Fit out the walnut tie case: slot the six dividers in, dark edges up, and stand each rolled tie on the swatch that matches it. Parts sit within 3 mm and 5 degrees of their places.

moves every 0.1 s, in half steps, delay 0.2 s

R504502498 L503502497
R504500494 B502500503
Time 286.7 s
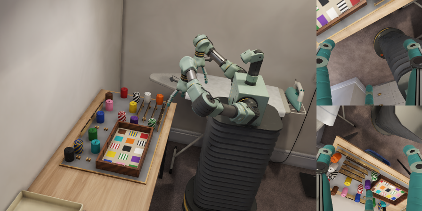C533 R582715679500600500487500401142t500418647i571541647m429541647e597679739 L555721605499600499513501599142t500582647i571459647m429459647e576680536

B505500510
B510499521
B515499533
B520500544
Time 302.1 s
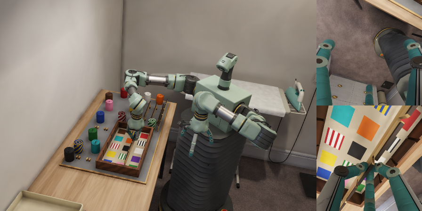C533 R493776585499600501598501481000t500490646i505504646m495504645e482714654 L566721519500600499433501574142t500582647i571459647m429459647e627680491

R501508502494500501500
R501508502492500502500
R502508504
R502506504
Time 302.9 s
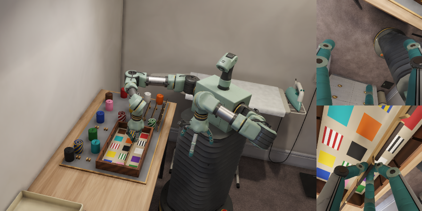C533 R493779585498600497598501481000t500490646i505504646m495504645e482717656 L566721519500600499433501574142t500582647i571459647m429459647e627680491

R503498501
R503502501
R503506501
R503510501
R503510501
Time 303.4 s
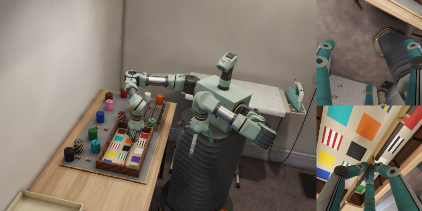C533 R493779586498600497598501481000t500490646i505504646m495504645e482717657 L566721519500600499433501574142t500582647i571459647m429459647e627680491

R503512501
R503512501
R503512501
R503510501
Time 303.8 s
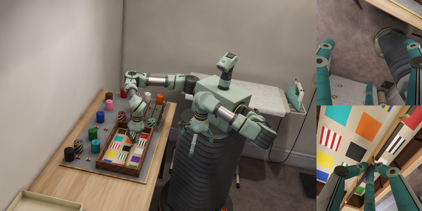C533 R493781585498600497598501481000t500490646i505504646m495504645e482718657 L566721519500600499433501574142t500582647i571459647m429459647e627680491

R503510501
R503510501
R503512501
R503512501
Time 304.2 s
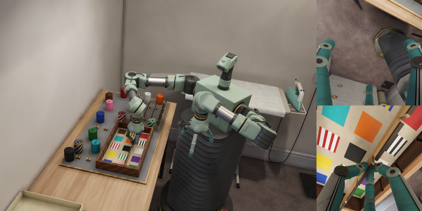C533 R493783586498600497598501481000t500489646i505504646m495504645e482720657 L566721519500600499433501574142t500582647i571459647m429459647e627680491

R503512501
R503510501
R503510501
R503510501
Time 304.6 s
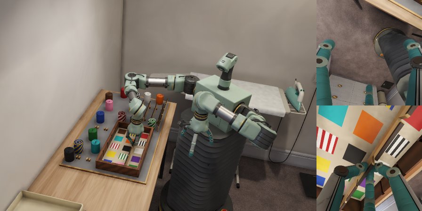C533 R493786586498600497598501481000t500489646i505504646m495504645e482721657 L566721519500600499433501574142t500582647i571459647m429459647e627680491

hold
hold
hold
R503498501
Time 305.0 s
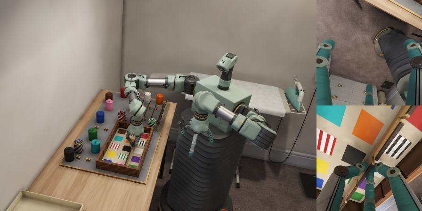C533 R493787586498600497598501481000t500489646i505504646m495504645e482722657 L566721519500600499433501574142t500582647i571459647m429459647e627680491

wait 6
Ri472482471m529481472
Rt500520488i480486481m521486482
R503500501t500506497i495496496m505496496
R503502501500502500500t500499500i504500500m496500500
Rt500498500i505501500m494501500
R501498502t500497500i506501500m494501500
R500486500t500496499i506502500m494502500
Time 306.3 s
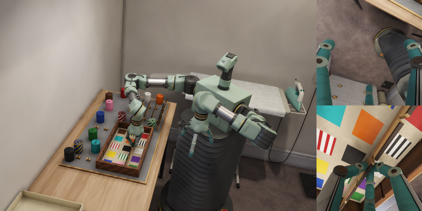C533 R493788586498600497598501480004t500487647i507505646m493505645e482722657 L566721519500600499433501574142t500582647i571459647m429459647e627680491

R500472500500498500500t500488500i513507501m487506501
R503454501t500490500i510506501m490505501
R503438501t500495500i507504501
R503424501502500499500
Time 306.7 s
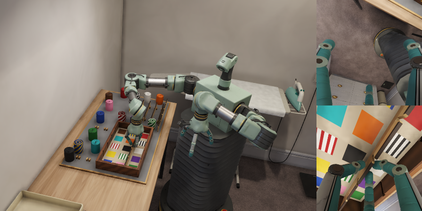C533 R493786586498600497598501480022t500479646i516509646m484509645e482722657 L566721519500600499433501574142t500582647i571459647m429459647e627680491

R502418499504500498500t500501500
R502422499505500497500
R502434499
R503452501504500498500m501500500
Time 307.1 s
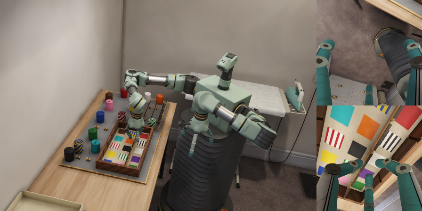C533 R493774586499600498598501481031t500477646i520511646m479511646e482715656 L566721519500600499433501574142t500582647i571459647m429459647e627680491

R501470502i499500500
R501484502
hold
hold
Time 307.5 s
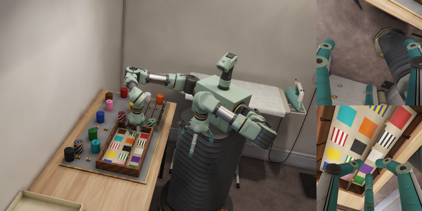C533 R493766586500600500598500481030t500477646i520511646m480511646e482710655 L566721519500600499433501574142t500582647i571459647m429459647e627680491

hold
B501503495
B504509483
B508518466
B512526450
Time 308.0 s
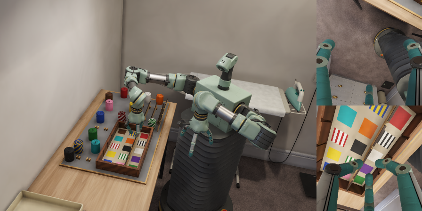C533 R493766586500600500598500480030t500477646i520511646m480511646e482709655 L565721519500600499434501575142t500582647i571459647m429459647e627680490

B515533437
B518537430
B519538427
B518536430
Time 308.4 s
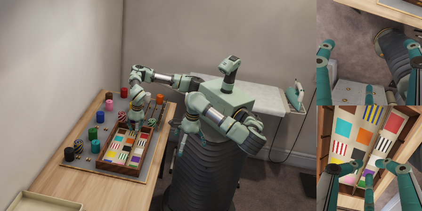C533 R493766593500600500594500466030t500477646i520511646m480511646e491709662 L554721515500600499445501584142t500582647i571459647m429459647e614680480

B515533437
B512527449
B509519463
B505509481
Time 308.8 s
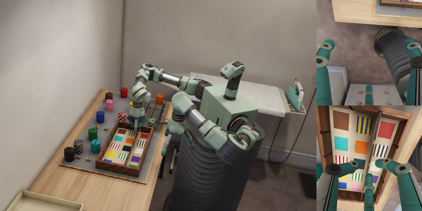C533 R494766601500600500586500448030t500477646i520511646m480511646e505709670 L539721513500600500462501593142t500582647i571459647m429459647e590680467

hold
hold
hold
hold
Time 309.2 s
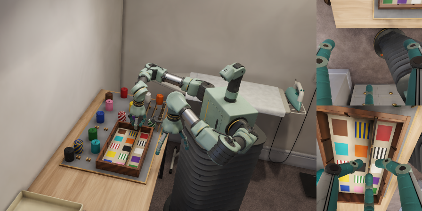C533 R494766604500600500583500444030t500477646i520511646m480511646e511709673 L535721514500600499467501594142t500582647i571459647m429459647e581680464

hold
hold
hold
hold
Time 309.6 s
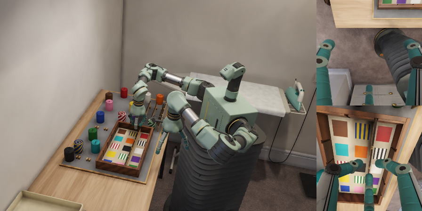C533 R494766604500600500583500444030t500477646i520511646m480511646e511709672 L535721514500600499467501594142t500582647i571459647m429459647e581680464

hold
R505498506t500503500i498499500m503499500
R509498514500498500500t500506498i492495497m508496497
R518500534500496500500t500502500i498499500m502499500
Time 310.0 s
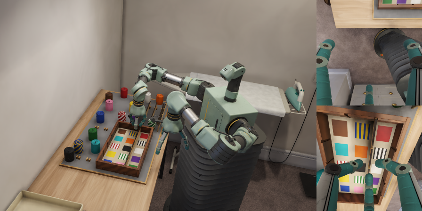C533 R494766604500600500583500444030t500477646i520511646m480511646e511709672 L535721514500600499467501594142t500582647i571459647m429459647e581680464

R528500555500494500500t500506498i492495497m507496497
R540502583500492500500t500514494i483491490m516491491
R550502605500488500500t500502500i497499499m502499500
R557504619500486500500t500494503i507504504m494504504
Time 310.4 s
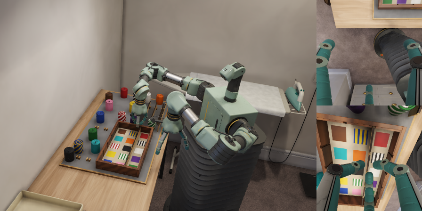C533 R497766610500600500584500446016t500483645i513507645m486508644e513710677 L535721514500600499467501594142t500582647i571459647m429459647e581680464

R562504625500486500500m490506506
R563504627500486500500t500495502
R563504627502486499500
R563506627502486499500
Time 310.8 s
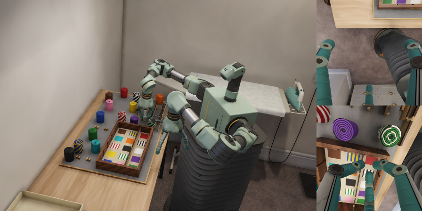C533 R506767630499600500588500453021t500481647i515509646m484509646e525711695 L535721514500600499467501594142t500582647i571459647m429459647e581680464

R563506627502486499500
R563504627502486499500
R563504627500486500500
R563504627500486500500
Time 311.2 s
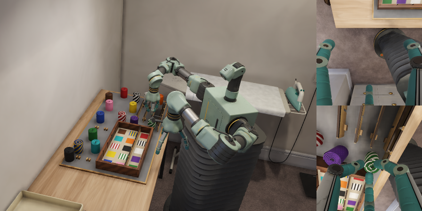C533 R517769651499600500592500460023t500480647i517510647m483510647e545713713 L535721514500600499467501594142t500582647i571459647m429459647e581680464

R564504629501486497500
R563504627502486499500e650520534
R561504628502486499500e647516523
R563506627502486499500e642510512
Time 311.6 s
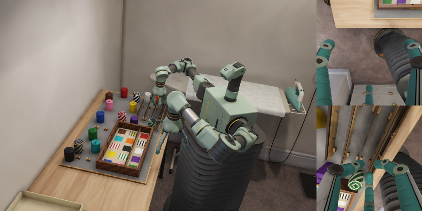C533 R527770673500600499595500468023t500480647i517510647m483510647e571717724 L535721514500600499467501594142t500582647i571459647m429459647e581680464

R562506625502486499500e636502503
R559508618502486499500
R551510606500488500500
R541512585501490502500
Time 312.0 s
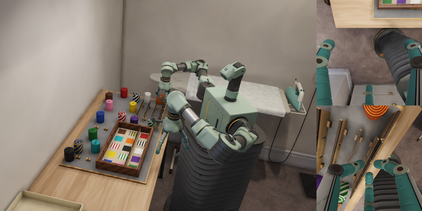C533 R537771695500600500597500475023t500480647i517510647m483510647e597719727 L535721514500600499467501594142t500582647i571459647m429459647e581680464

R530514561501492502500
R520512535
R509508516
R504504505
